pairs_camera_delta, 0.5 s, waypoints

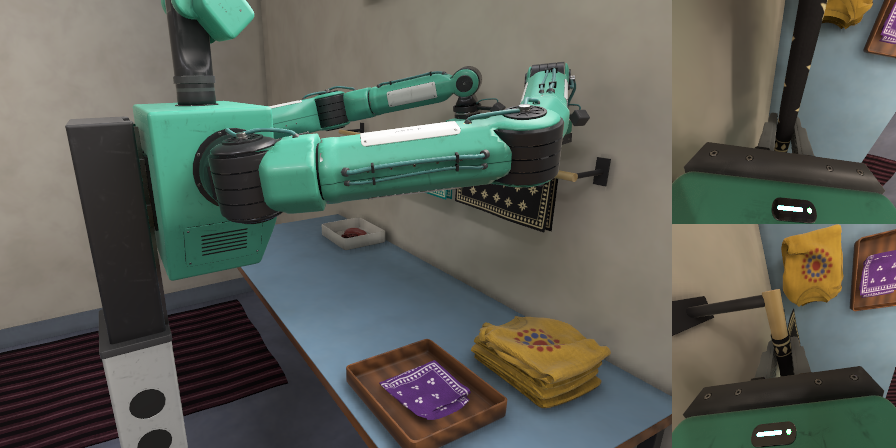R 462 -101 988, 13 92 36, -88 28 -39, 20. L 355 -165 1191, 13 92 36, -88 28 -38, 20. Base. Camera 637, -3 -95 -31

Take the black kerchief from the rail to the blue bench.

R: position x=-1 y=-9 z=-4 rotation rx=+0.0 ry=-0.1 rz=+0.0 grip=-2 | L: position x=-2 y=-9 z=-5 rotation rx=-0.1 ry=+0.1 rz=+0.0 grip=-3 | base forward=+0 left=+0 turn_left=+0.0
